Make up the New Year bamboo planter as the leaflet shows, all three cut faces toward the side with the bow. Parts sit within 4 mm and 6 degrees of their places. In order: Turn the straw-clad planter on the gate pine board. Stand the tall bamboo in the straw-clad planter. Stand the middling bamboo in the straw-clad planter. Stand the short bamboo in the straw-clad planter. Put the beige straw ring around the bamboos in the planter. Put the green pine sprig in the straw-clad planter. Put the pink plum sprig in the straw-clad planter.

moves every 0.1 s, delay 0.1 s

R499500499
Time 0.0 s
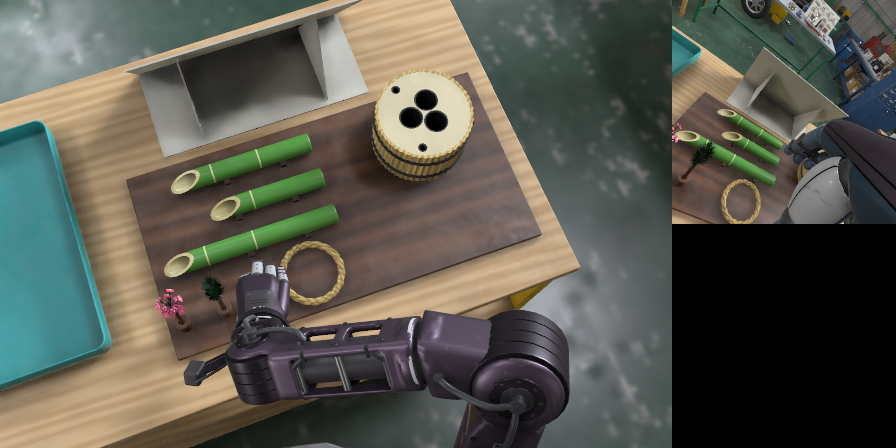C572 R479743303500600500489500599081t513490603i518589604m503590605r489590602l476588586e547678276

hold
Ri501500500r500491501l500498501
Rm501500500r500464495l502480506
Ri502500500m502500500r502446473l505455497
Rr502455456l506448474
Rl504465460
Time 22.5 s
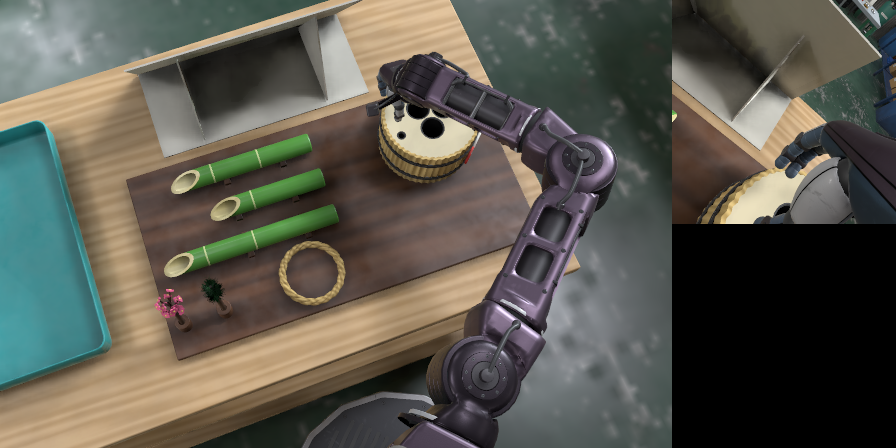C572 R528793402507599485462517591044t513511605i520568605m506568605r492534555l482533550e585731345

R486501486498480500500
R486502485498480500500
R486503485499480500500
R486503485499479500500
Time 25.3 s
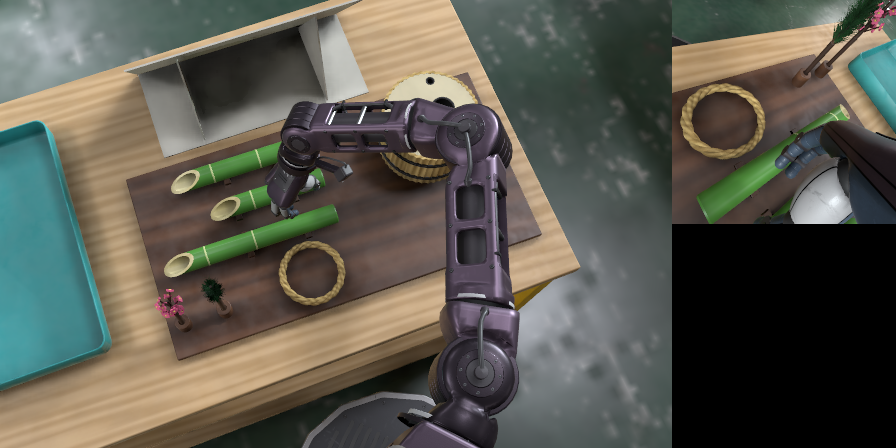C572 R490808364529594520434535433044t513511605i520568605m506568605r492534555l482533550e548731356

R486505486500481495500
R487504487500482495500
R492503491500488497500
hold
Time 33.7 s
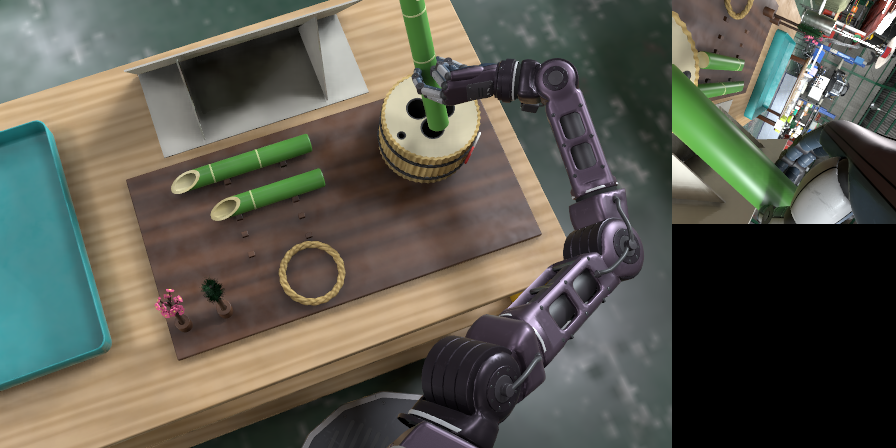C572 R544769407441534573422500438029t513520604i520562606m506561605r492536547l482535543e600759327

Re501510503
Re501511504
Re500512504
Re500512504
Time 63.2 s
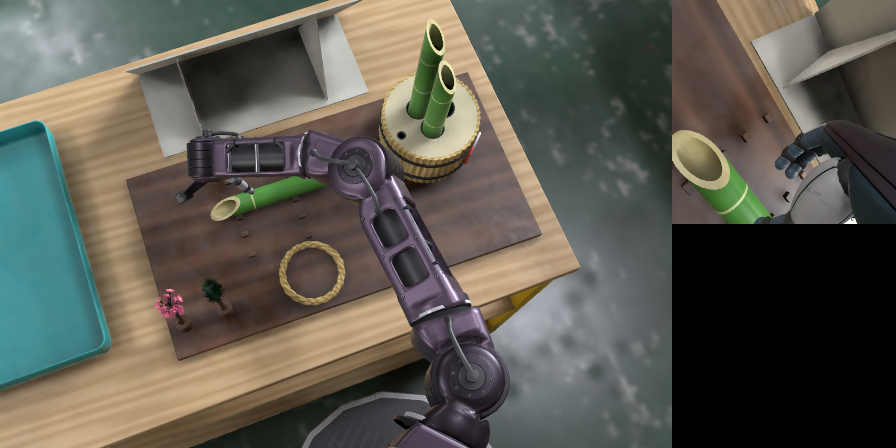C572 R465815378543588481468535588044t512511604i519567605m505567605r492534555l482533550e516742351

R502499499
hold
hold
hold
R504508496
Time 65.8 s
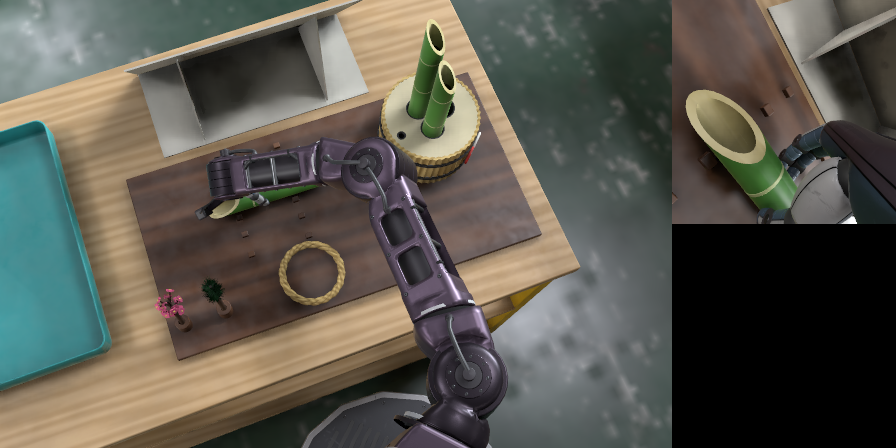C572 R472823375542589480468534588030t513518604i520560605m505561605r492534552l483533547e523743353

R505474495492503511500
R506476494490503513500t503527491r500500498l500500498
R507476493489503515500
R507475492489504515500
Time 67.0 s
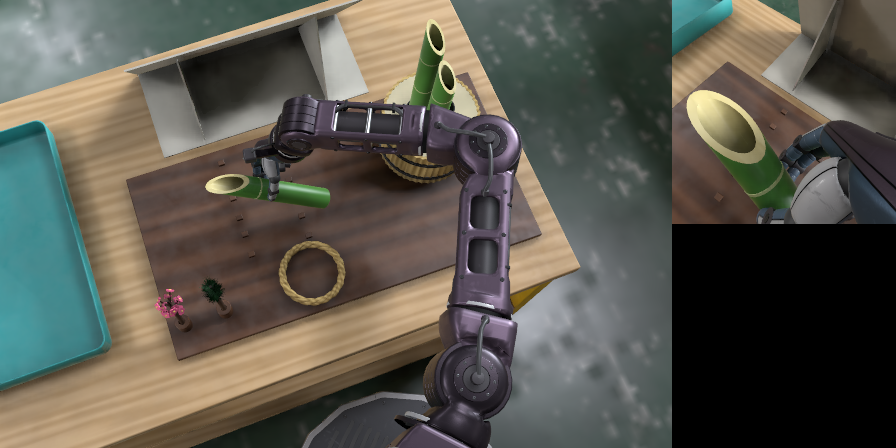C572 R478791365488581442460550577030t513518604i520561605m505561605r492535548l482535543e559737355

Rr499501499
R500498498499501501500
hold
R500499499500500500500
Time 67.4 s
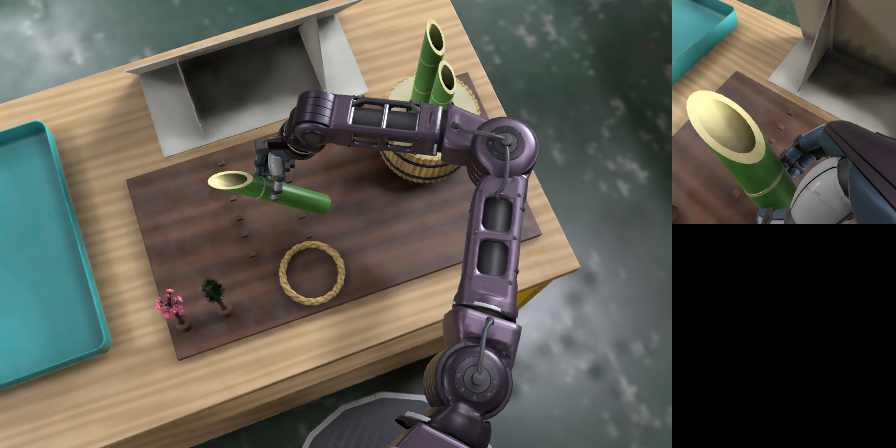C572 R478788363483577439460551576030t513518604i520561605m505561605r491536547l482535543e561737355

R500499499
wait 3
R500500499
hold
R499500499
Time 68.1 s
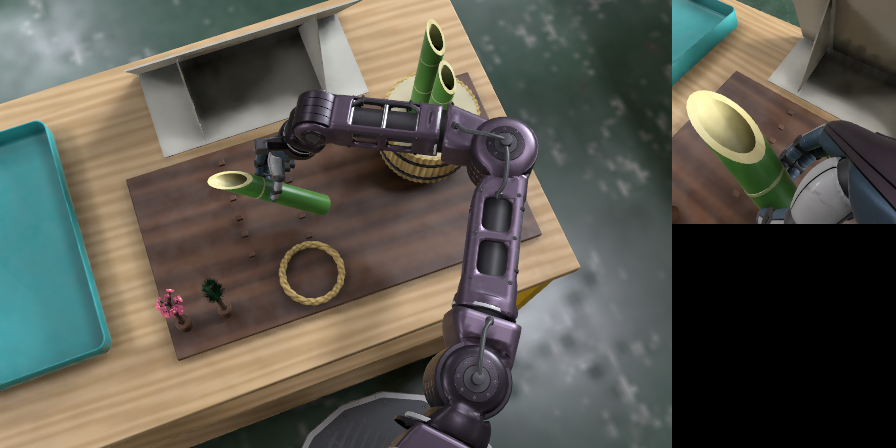C572 R478789363483577439460551576030t513518604i520561605m505561605r491536547l482535543e561737355

hold
hold
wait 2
B495497503
B485492508
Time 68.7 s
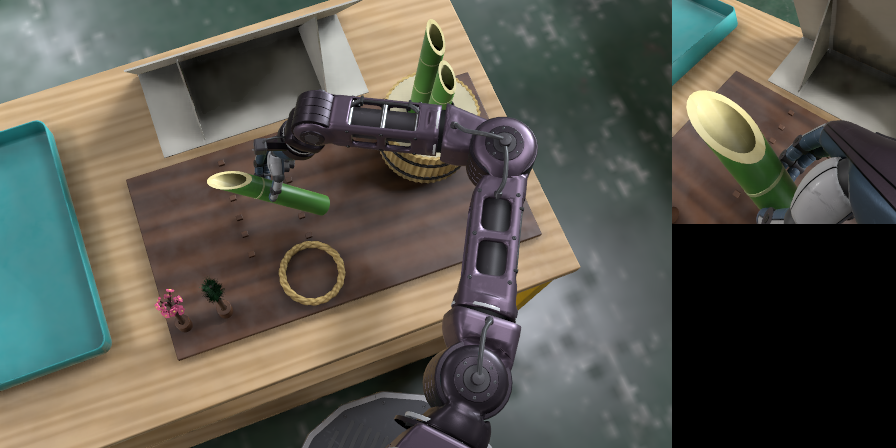C572 R478789363483577439460551576030t513518604i520561605m505561605r491536547l482535543e561737355

B474487514
B465481519
B456476524
R501499499 B450473528
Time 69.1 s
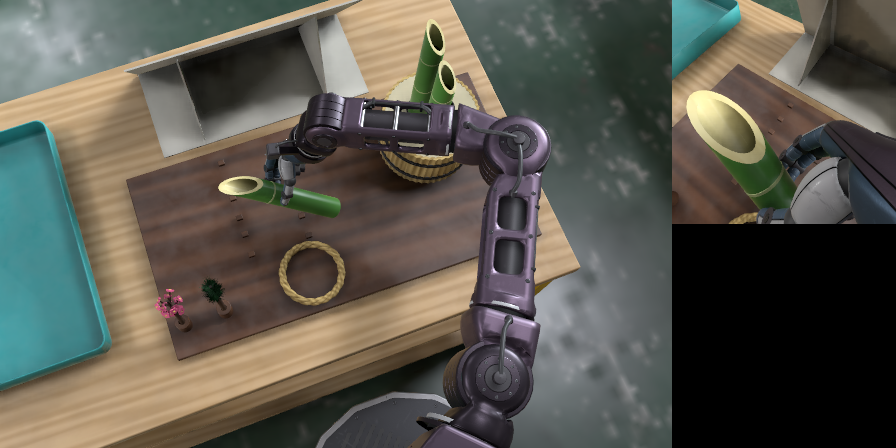C572 R486789361486577438457551574030t513518604i520561605m505561605r491536547l482535543e571737356

B446471530
B442468532
B441468532
B444469531
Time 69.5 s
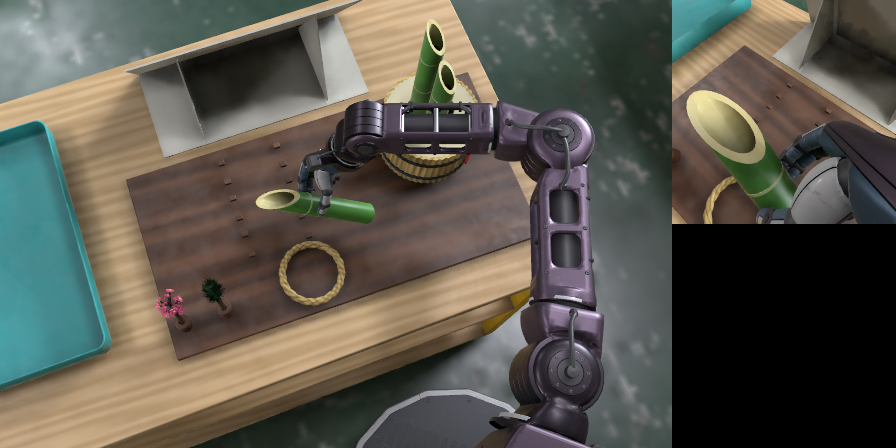C572 R502789356492577437450551570030t513518604i520561605m505561605r491536547l482535543e587737360

B446471530
B452474527
B459478522
B467482518
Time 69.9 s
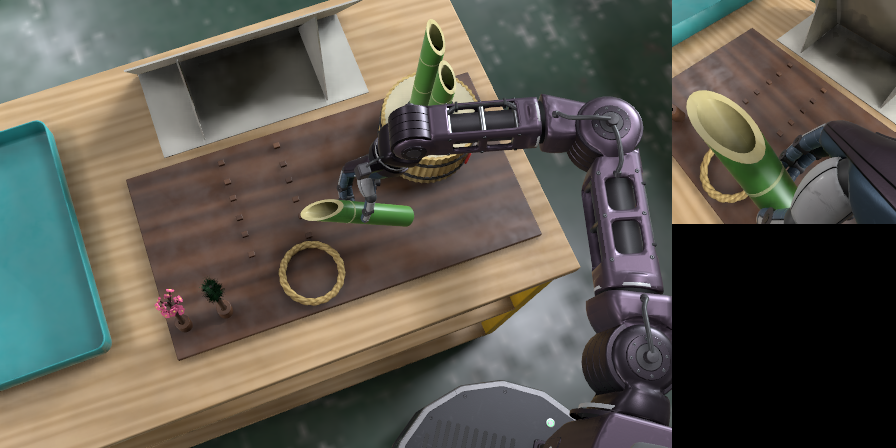C572 R517788353497577437444551565030t513518604i520561605m505561605r491536547l482535543e601737364

B476487513
B486493507
hold
hold
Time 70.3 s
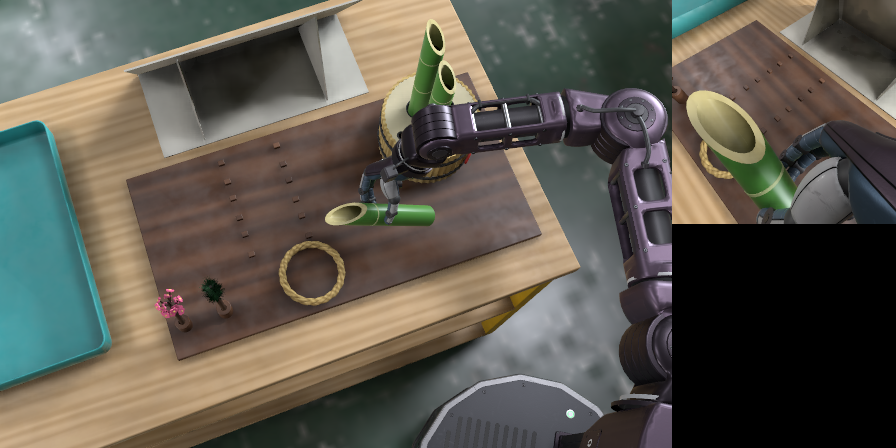C572 R524788353499577437442551563030t513518604i520561605m505561605r491536547l482535543e605737366

hold
hold
hold
hold
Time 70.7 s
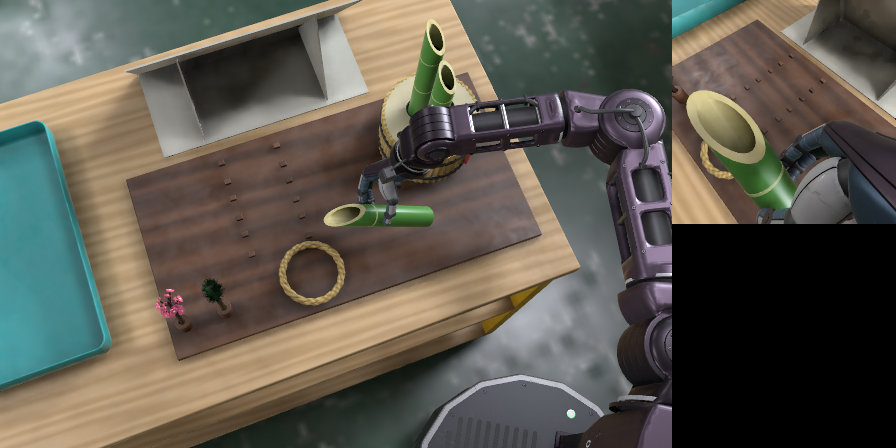C572 R523789353499577436442551563030t513518604i520561605m505561605r491536547l482535543e605737366

hold
hold
R507496503501503503500
R514493507501506506500
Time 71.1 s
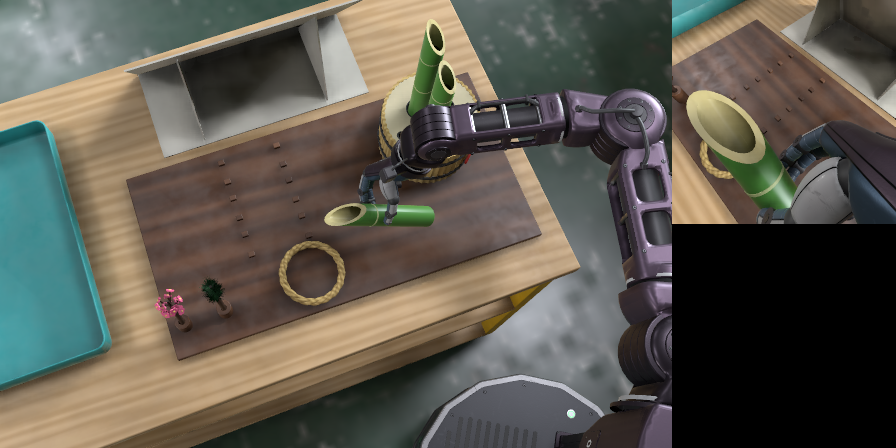C572 R524788353498577437442551564030t513518604i520561605m505561605r491536547l482535543e607737366

R523488512501509509500
R528485515502511511500
R532484518502513513500
R532485518502514514500
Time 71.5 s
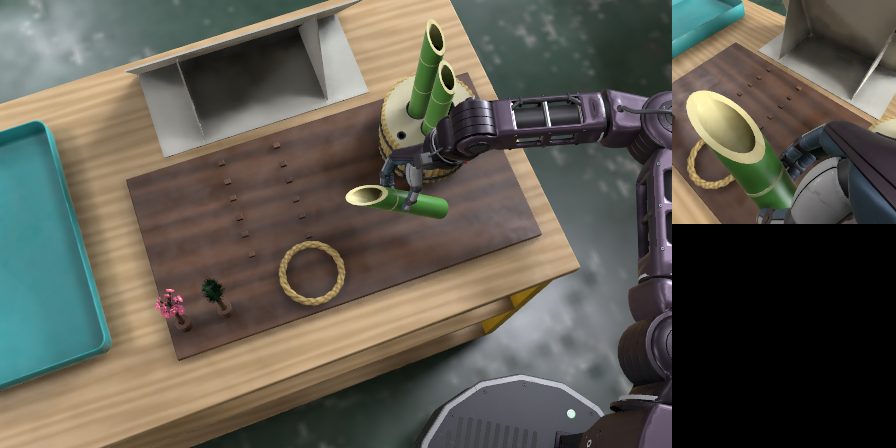C572 R533783360477577441446541574030t513518604i520561605m505561605r491536547l482535543e624738364

R532485518502514514500
R531485518503514513500
R531486518503514513500e544508480
R531486518503514513500e541509478
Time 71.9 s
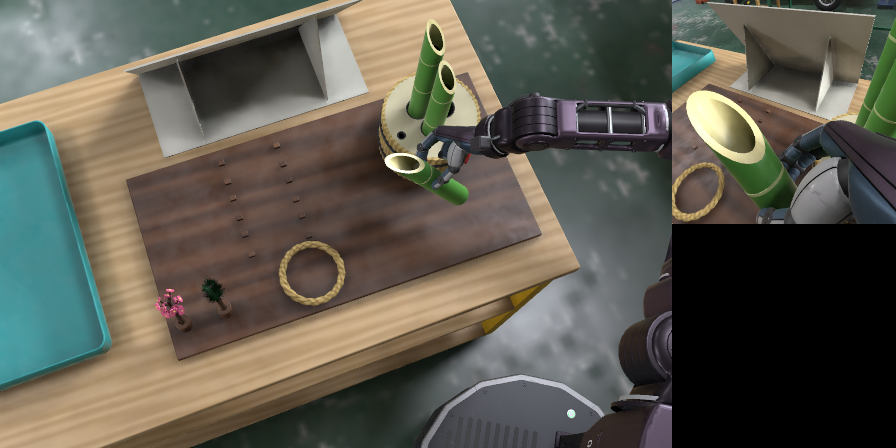C572 R547777369449571452457526586030t513518604i520561605m505561605r491536547l482535543e644740357

R529487518502514513500e537511477
R528487518502514513500
R527489518503514513500i499487497m499487496
R526490520503514513500
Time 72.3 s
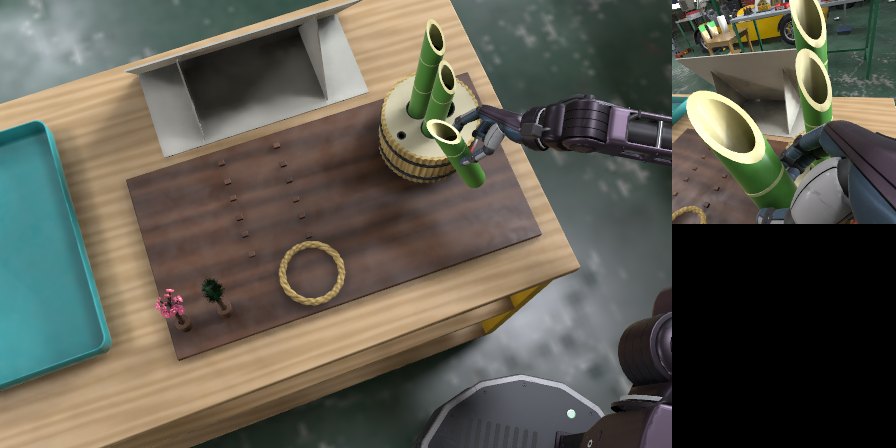C572 R557772376431563465469517593030t513518604i520561605m505561605r491536547l482535543e659745347

R525491522503514513500
R522493524503514513500e517518480
R518496526503514513500e510524484
R513498530503515513500e503528489
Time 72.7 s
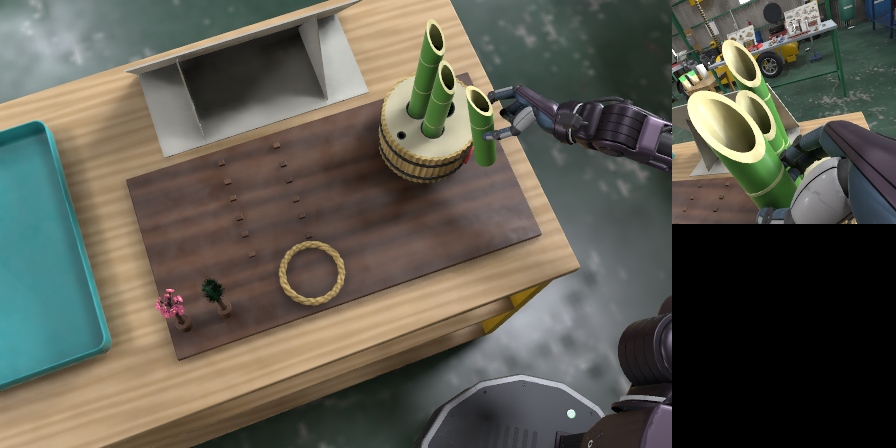C572 R566769386415550483485509598030t513519604i520561605m504561605r491536547l482535543e666752339

R504502535503515512500e492533497
R493506538504515510500
R482510538504513508500
R475511534504511505500
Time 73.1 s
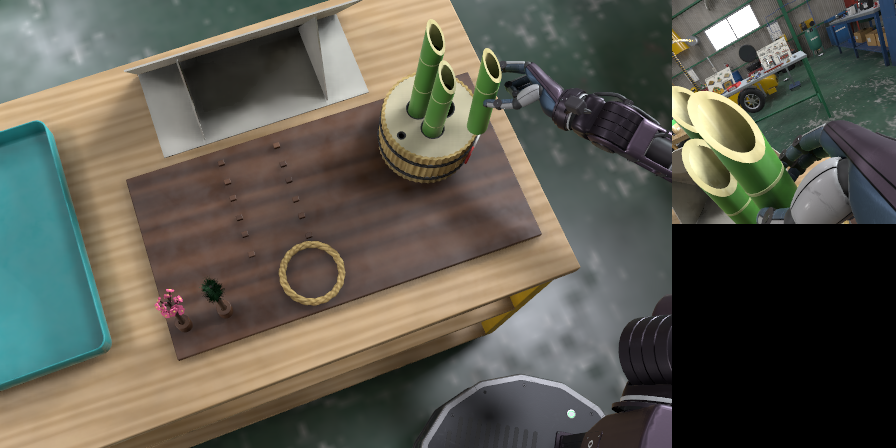C572 R564770402407537502503503600030t513519604i520561605m504561605r491536547l482535543e659765340

R476509525503508503500
R482505515502506501500
R490502507
R496500502
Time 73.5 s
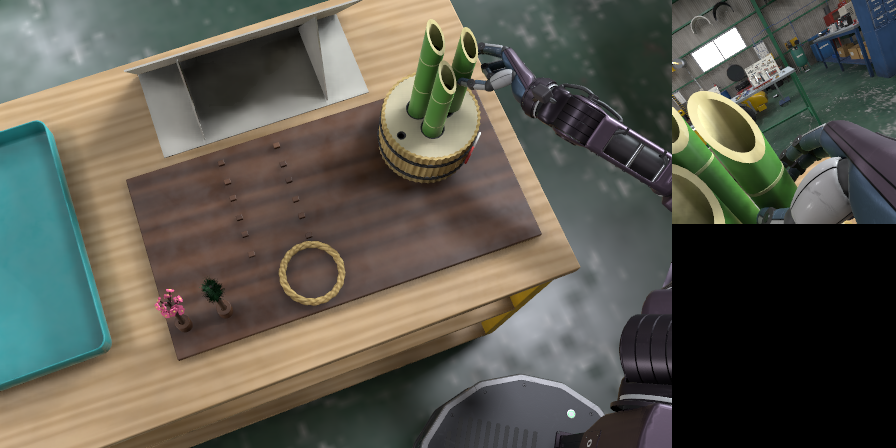C572 R557773410407534511512501599030t513519604i520561605m504561605r491536547l482535543e650772344

hold
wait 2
R499500499
R498501498501499500500
R496503498
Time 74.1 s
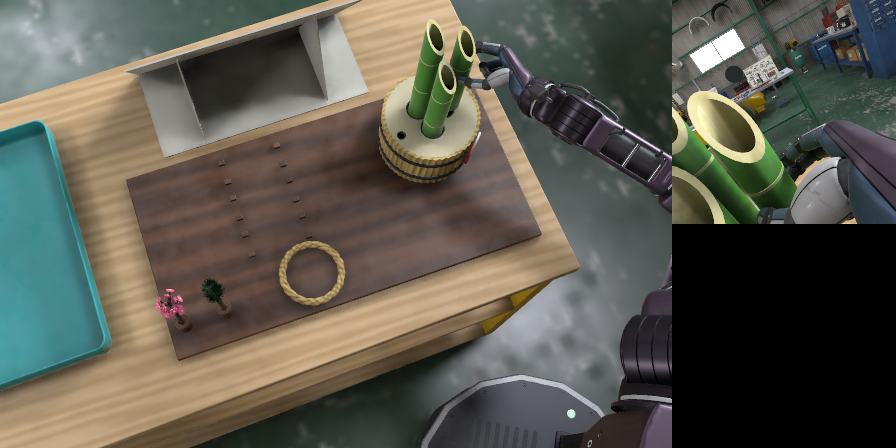C572 R557774410407534511512500599030t513519604i520561605m504561605r491536547l482535543e650772344

R495503497501499500500
R495503497
R495504497500498500500
R497505498
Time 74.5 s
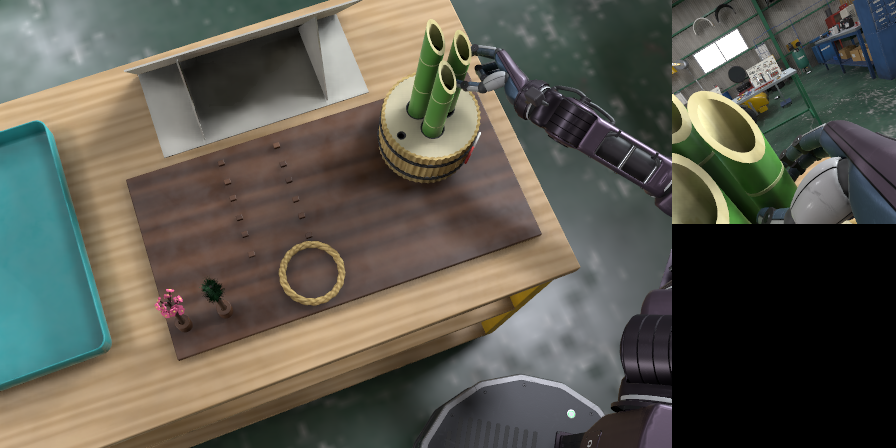C572 R555775409406534510510500599030t513519604i520561605m504561605r491536547l482535543e649773344

R499505499
R499505499
R499505498
R499505499
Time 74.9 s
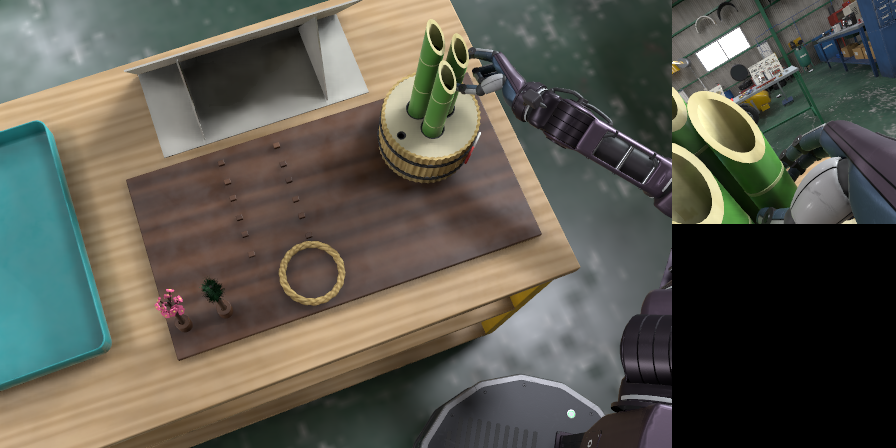C572 R555777409406534509509500600030t513519604i520561605m504561605r491536547l482535543e649773344

R500505499
hold
hold
R499500499
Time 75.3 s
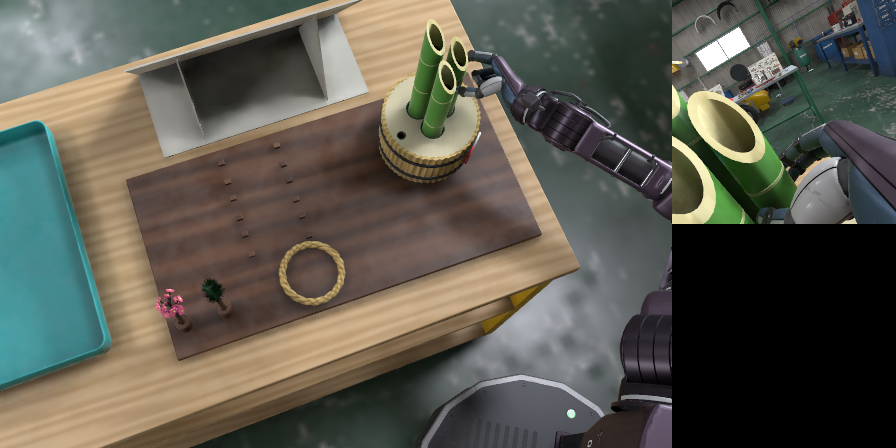C572 R555779409406534509509500600030t513519604i520561605m504561605r491536547l482535543e649774344

hold
Rt502526491
hold
R499500499
R499506499
R499513499
R500520499
R500524498
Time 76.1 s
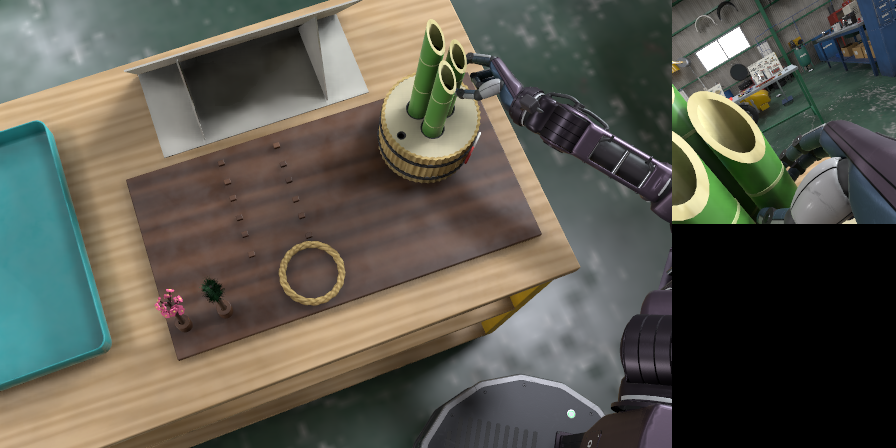C572 R555783409406534509509500600030t512519604i520561605m504561605r491536547l482535543e648776343

R499524499
R499521499
R500514500
R500508500t501520494i499490497m500490497
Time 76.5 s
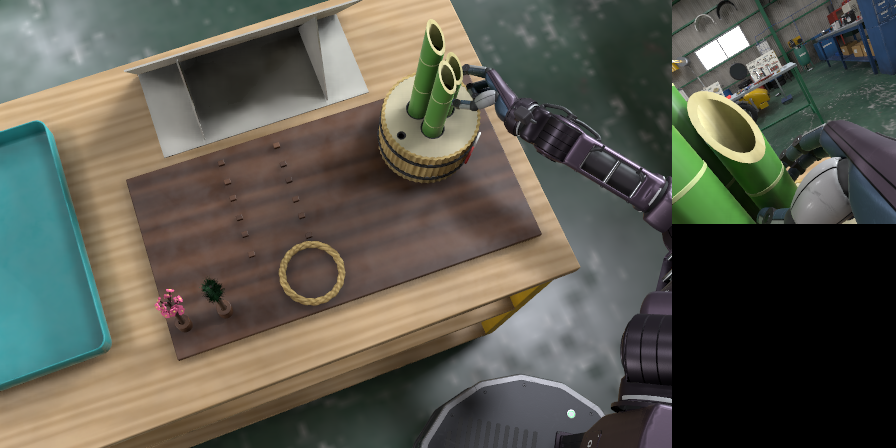C572 R555792409406534509509500600030t512519604i520561605m504561605r491536547l482535543e647781340

Rt500507498i500496499m500497499
Rt500499500i500501500m500501500
Rt500497500i500504500m500503500
Rt500497500i500504500m500504500
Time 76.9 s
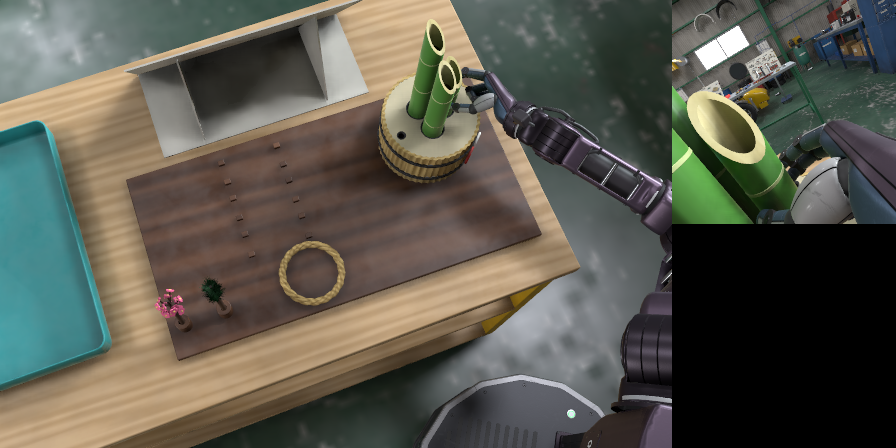C572 R555793409406534509509500600033t512516604i520562605m504562605r491536547l482535543e647781340

hold
R501500499i500500501m500501500
R509498498i500499500
R519496497
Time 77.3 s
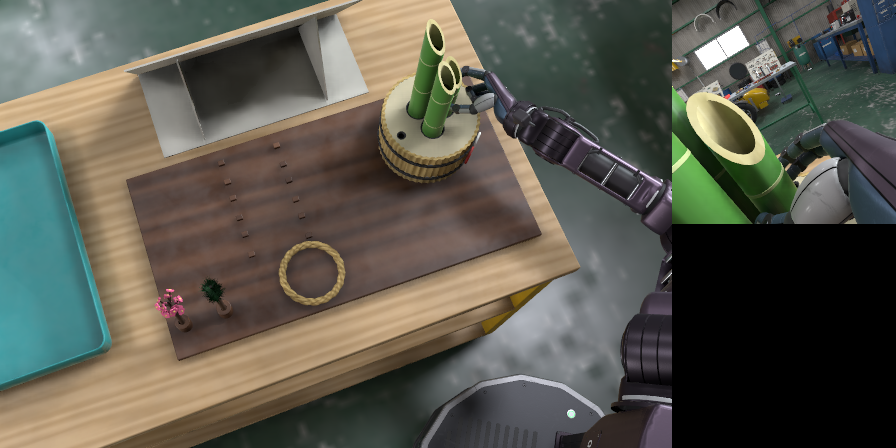C572 R556793409406534509509500600038t512514604i520565606m504565605r491536547l482535543e648780340

R528493496r500500501l500499501
R530491496r500498505l500498505
R526490496m501500500r500499504l500499503
R519491497l500499502
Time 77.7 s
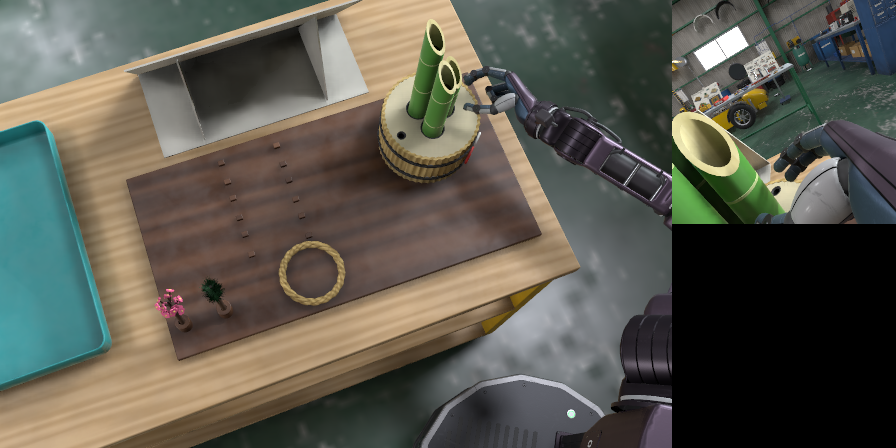C572 R567790408406534509509500600038t512514604i520564605m504565605r491535549l481534545e657774337

R510494498r500498503l501499503
hold
R499499499r500499503
hold
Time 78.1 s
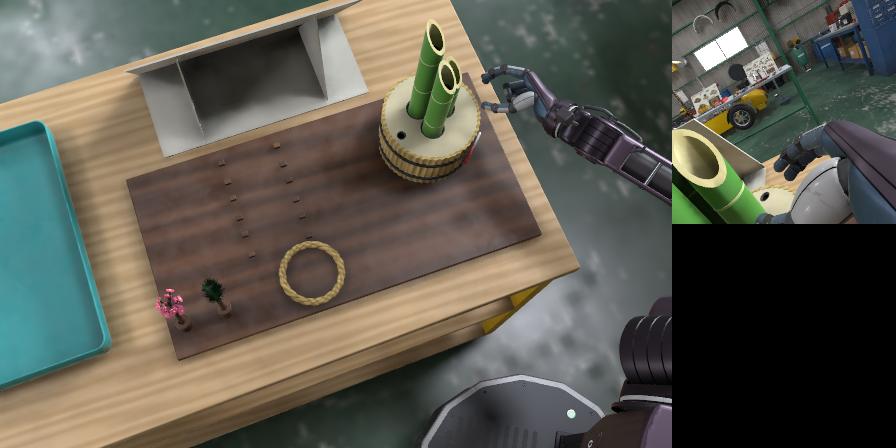C572 R570788408406534509509500600038t512514604i520564605m505565605r491533554l482532549e659772336

Rl500500501
Rr500501501
hold
Rr500501501
Rr500500501
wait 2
Rt500499501i500502501m500499500
Rt500494502i499508502m499491496
Rt500486501i496516501m499479483
Rt500480499i494519499m500474466
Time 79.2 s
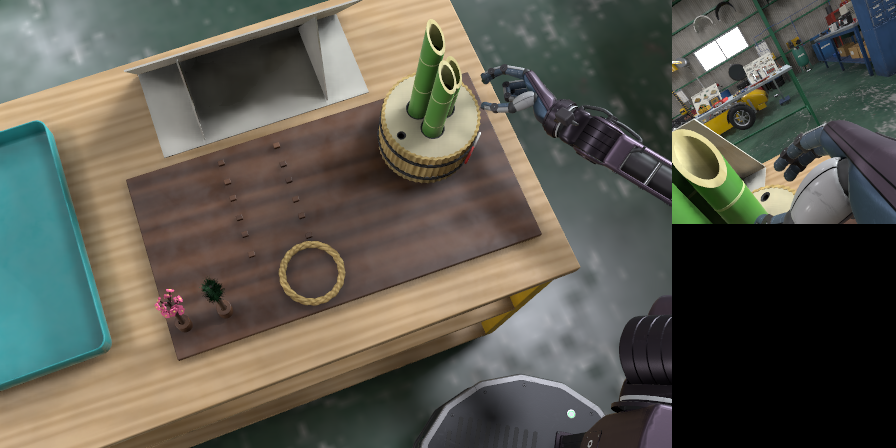C572 R570788408406534509509500600041t512511605i519569607m505560603r491534556l482532550e659772336

Rt501481498i495517497m500482466
Ri496510497m501493475
hold
Ri499502499m500499495
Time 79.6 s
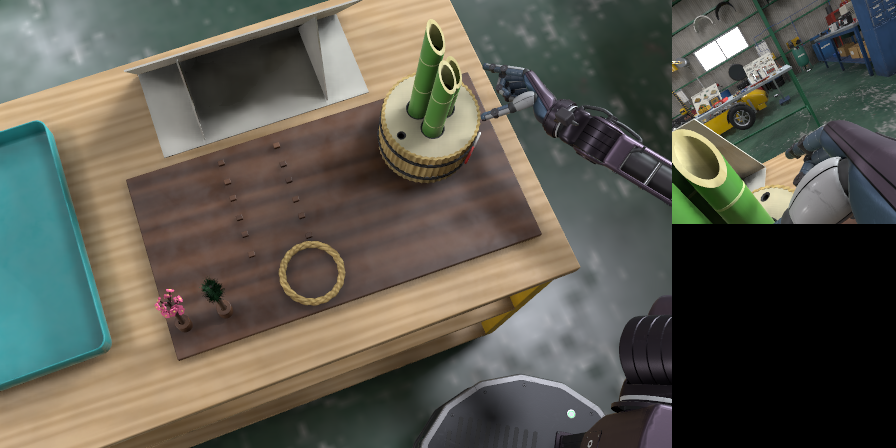C572 R570788408406534509509500600059t513490603i513586605m505537565r491534556l482532550e659772336

Rt500499500m500499497
hold
Rm500500499
hold
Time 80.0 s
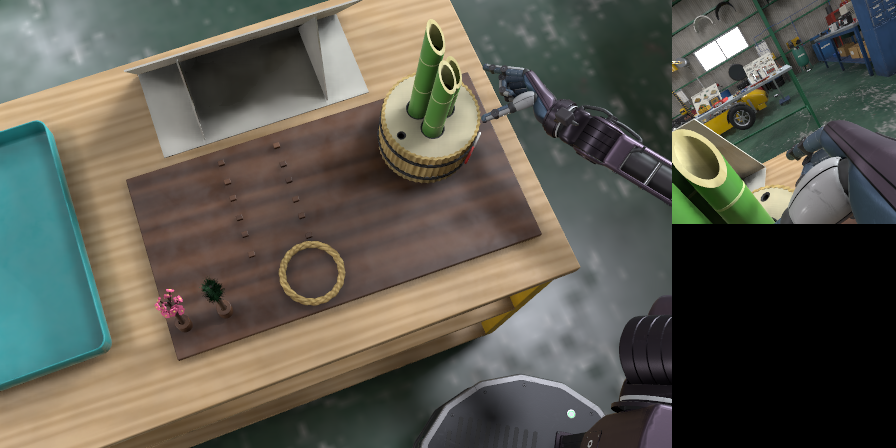C572 R570788408406534509509500600060t513489603i513586605m505536562r491534556l482532550e659772336

R498500496501499499500t500512501i500488500
R496501490503496496500
R495503483505492493500t500515501i500489500
R493504476507489490500t500512500i500490500
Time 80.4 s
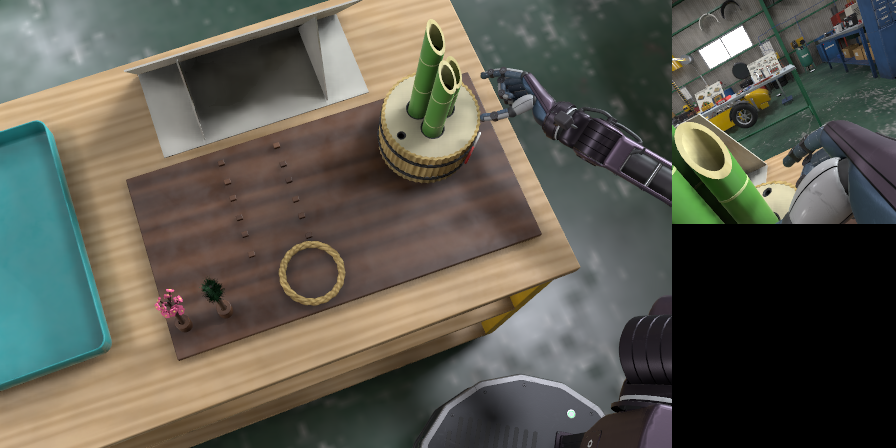C572 R569789404408538505504496600042t513501604i513574605m505536562r491534556l482532550e661770336

R491505472508487488500t500513500i500487500
R489506470508486488500t500513500i500488500
R486506470508486488500t500511500
R484506471509485488500t500508500i500495500
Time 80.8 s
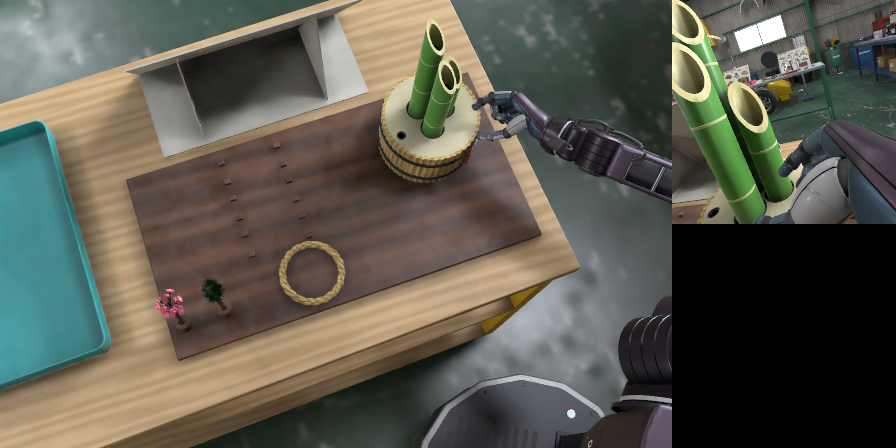C572 R566792393415553494484486598021t513516605i513562605m505536562r491534556l482532550e663763338

R482505472509485488500t500502499i501493499r500500499
R480506473509485488500t500502500i500497500r500501500
R477506474509485489500t500506499i500493499r500500499
R476506475509485489500t501516496i501486496m500500498r500500498l501501498
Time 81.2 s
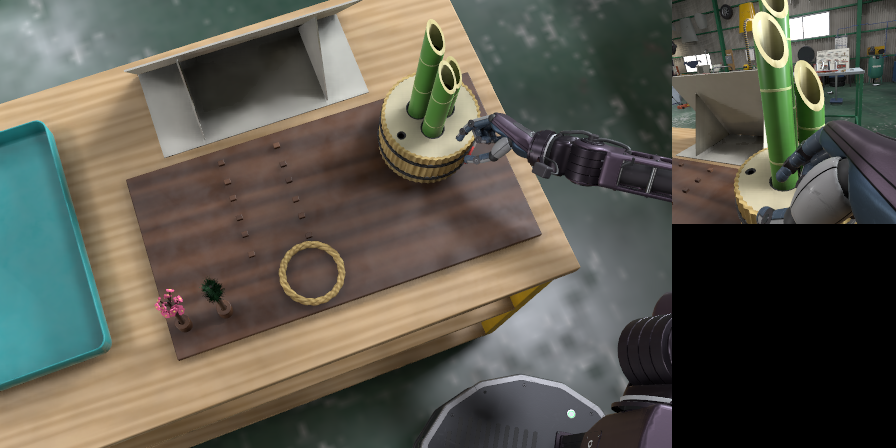C572 R559795382427567486462478590014t513520604i513557605m505536562r492534555l482532550e660757343

R474506475509485489500t500503499i500497499m501500500r500500501l500501500
R474507476510485489500t499496501i499506501m500500501r500500501
R473507476510485489500
R473507477510485489500
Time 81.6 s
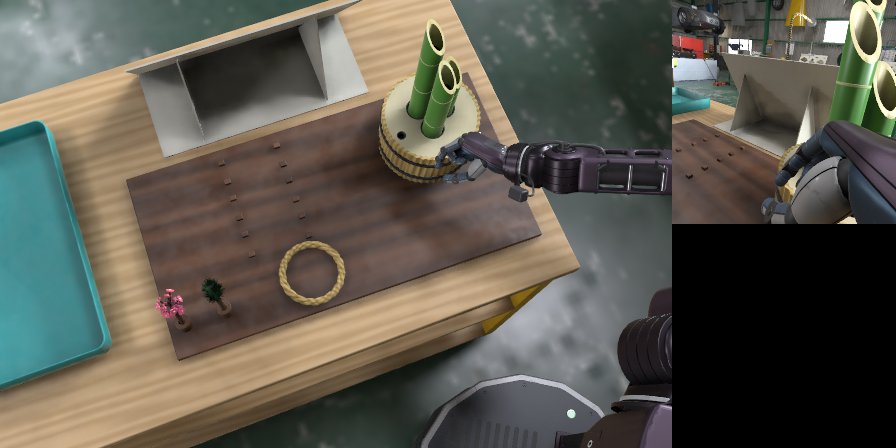C572 R549798372442579482441474577011t512523604i513556605m505536563r492534555l482533549e652751351

R472508477510485490500
R471509477511485491500
R471509476511484491500
R471509476511484492500e457483518
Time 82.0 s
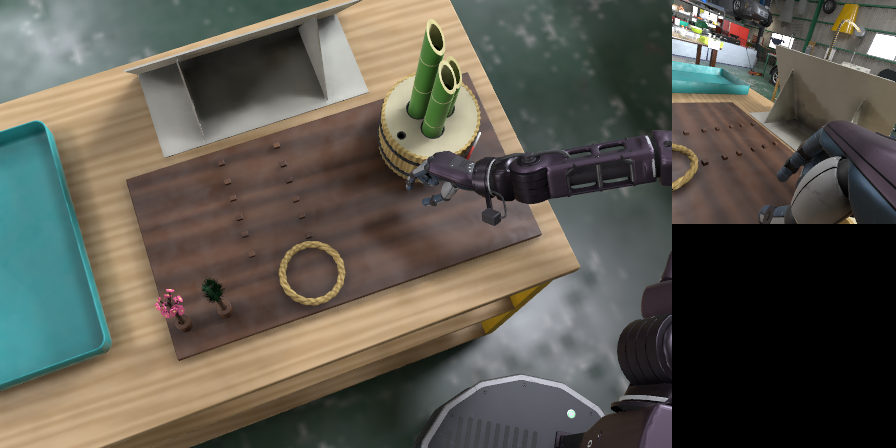C572 R538802364457589483423473558014t512521604i512558605m505537563r492534556l482533550e638746359

R470510476511484493500e454483516
R469512476511484494500
R470512476511483495500
R471513477510483495500
